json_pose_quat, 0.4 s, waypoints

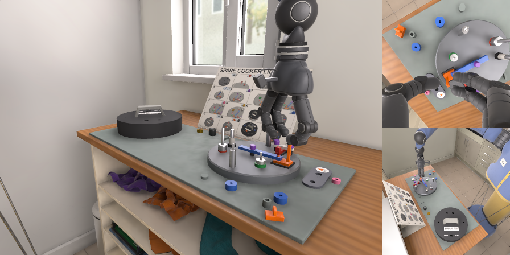R 786 -335 102, 6 4 -100, 21 98 5, 24, tips 0 -24 159, 15 22 160, -15 22 160. Base. Camera 362 -701 278, 43 86 -27, 89 -45 -1
{"arm": {"position": [0.786, -0.335, 0.102], "rotation": [0.029, 0.106, 0.994, 0.021], "gripper": 0.024, "thumb": [0.000, -0.024, 0.159], "index": [0.015, 0.022, 0.160], "middle": [-0.015, 0.022, 0.160]}, "base": [0.000, 0.000, 0.000]}

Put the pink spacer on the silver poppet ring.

{"arm": {"position": [0.846, -0.396, 0.094], "rotation": [0.018, 0.501, 0.865, 0.009]}}
